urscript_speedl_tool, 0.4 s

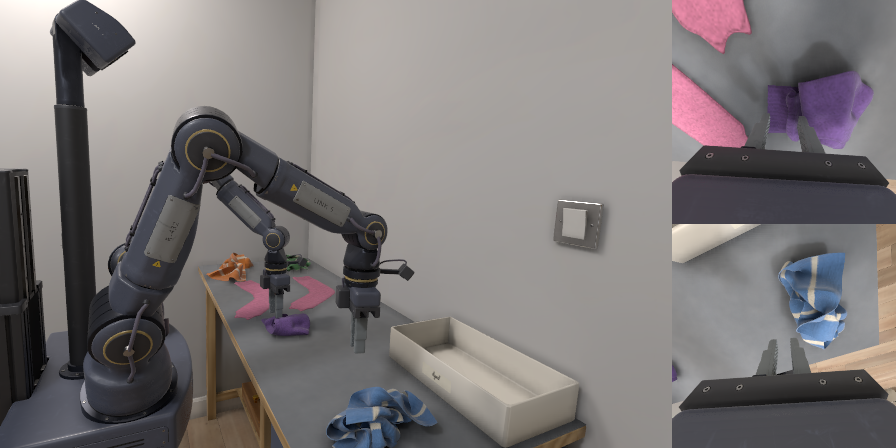R 55 334 708, 0 100 0, 19 0 -98, 18. L -165 434 1115, 1 100 -2, 49 -2 -87, 40. Base. Camera 1231, 1 14 99, 100 -4 0

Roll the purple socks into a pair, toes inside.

speedl(in_tool([0.000, 0.000, 0.000, 0.00, 0.00, 0.00]), a=5) # right
rq_move(213) # right
speedl(in_tool([-0.001, -0.002, 0.033, -0.03, 0.00, 0.00]), a=5) # left
rq_move(163) # left
set_base([0.000, 0.000, 0.000])
